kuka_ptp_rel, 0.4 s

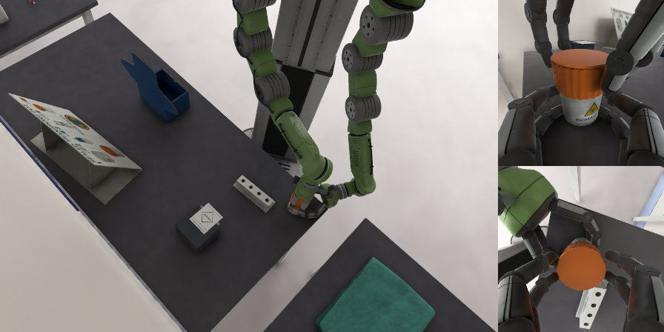R joints -41 11 40 40 144 110 -163, 448 127 88, 0 0 -100, 98 -20 0, 73, tips 18 -44 146, 18 44 146, -18 45 146, -18 -44 146. L joints 32 -8 38 17 109 -100 -12, 445 136 29, 48 -85 -23, -87 -49 0, 54, tips 19 35 146, 18 -35 146, -18 -34 146, -18 34 146. Torso joints 832. Base. Camera 1041 -38 1372, -46 -3 -89, -24 97 9

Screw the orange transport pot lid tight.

R: PTP_REL {A1 -0.05, A2 0.06, A3 -0.04, A4 0.01, A5 -0.03, A6 0.05, A7 0.03}
R: GRIP(62.7)
R: SET_thumb({thumb_x 0.0, thumb_y 5.2, thumb_z 0.0})
R: SET_index({index_x 0.0, index_y -4.7, index_z 0.0})
R: SET_middle({middle_x 0.0, middle_y -6.5, middle_z 0.1})
R: SET_ring({ring_x 0.0, ring_y 5.5, ring_z 0.1})
L: GRIP(39.0)
